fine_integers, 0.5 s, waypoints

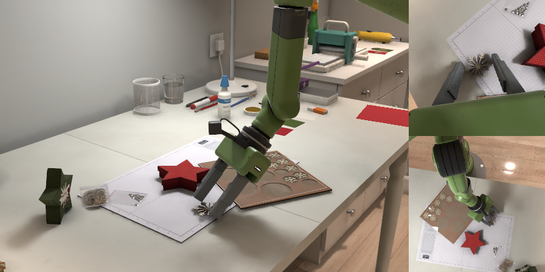R 459 -85 21, 62 21 -75, 32 -95 0, 61. Camera 567 720 475, -12 -93 -36, -99 13 0
45902,-8548,2064,-28063,-4596,-10518,6053

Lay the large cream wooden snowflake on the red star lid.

46160,-9707,5847,-28059,-4594,-10508,5871
